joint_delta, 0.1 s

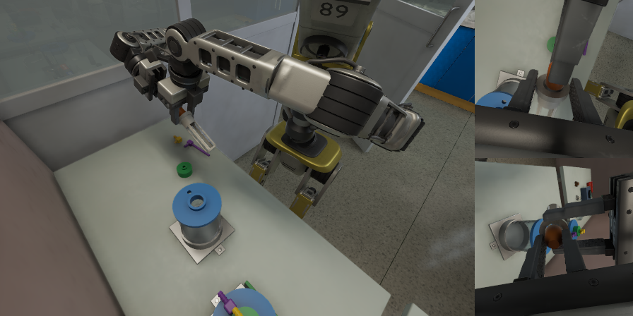R joints 104 91 -90 114 -28 76 24, 330 -241 330, 0 88 -47, 0 47 88, 23. L joints 122 -14 -91 71 -57 75 -5, 331 -213 321, 0 -28 -96, -100 0 0, 43. Torso joints 381. Base. Camera 599 187 684, -52 -41 -75, -65 76 4

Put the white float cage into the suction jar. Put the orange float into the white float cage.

R491496497520494473502494 L500500500500500500500490 B500500500
